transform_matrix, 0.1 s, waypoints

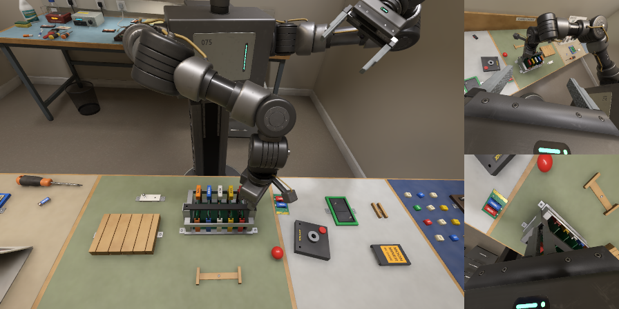R 590 -35 120, 0 0 -100, 64 -77 0, 8. L 451 198 472, 26 -77 -58, -79 -51 33, 110. Base. Camera 873 -222 639, -66 26 -71, 29 95 7
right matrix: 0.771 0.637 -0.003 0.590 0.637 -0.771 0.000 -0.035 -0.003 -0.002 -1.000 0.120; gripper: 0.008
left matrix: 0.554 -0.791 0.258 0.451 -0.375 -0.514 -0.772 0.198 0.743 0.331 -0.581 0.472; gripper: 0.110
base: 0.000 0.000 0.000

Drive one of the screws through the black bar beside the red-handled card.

right matrix: 0.935 0.355 0.005 0.591 0.355 -0.935 -0.003 -0.035 0.004 0.005 -1.000 0.119; gripper: 0.000
left matrix: 0.554 -0.791 0.258 0.452 -0.375 -0.514 -0.772 0.198 0.743 0.331 -0.581 0.472
